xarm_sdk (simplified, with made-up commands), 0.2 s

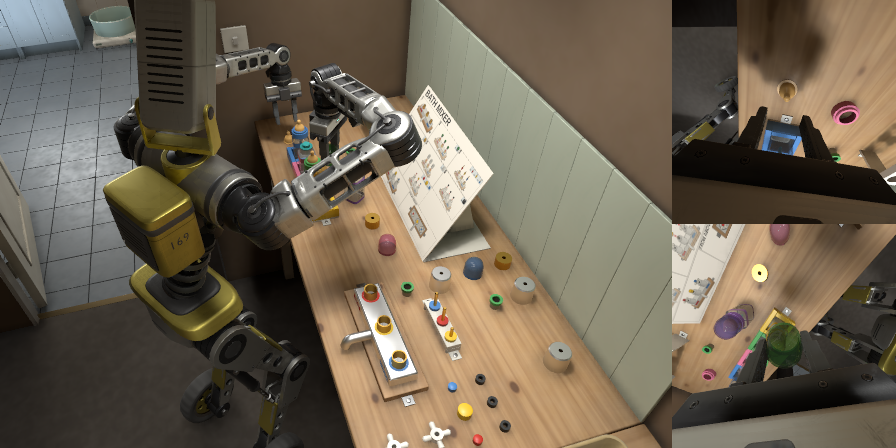R 388 -76 241, -1 -1 -100, -96 -29 1, 45. L 582 304 90, -10 -17 -98, 85 -52 0, 46. Base. Camera -417 -860 1076, 52 50 -69, 67 -74 -3
right.set_servo_cartesian([388.4, -75.6, 240.8, 179.5, -0.4, -73.3])
right.set_gripper_position(348)
left.set_servo_cartesian([582.1, 303.6, 89.6, 180.0, 11.3, 58.7])
left.set_gripper_position(357)
base.move(0.0, 0.0, 0.0)

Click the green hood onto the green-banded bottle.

right.set_servo_cartesian([415.5, -17.3, 236.8, 179.9, -0.2, -73.3])
right.set_gripper_position(305)
left.set_servo_cartesian([582.7, 303.6, 74.5, 180.1, 11.5, 61.7])
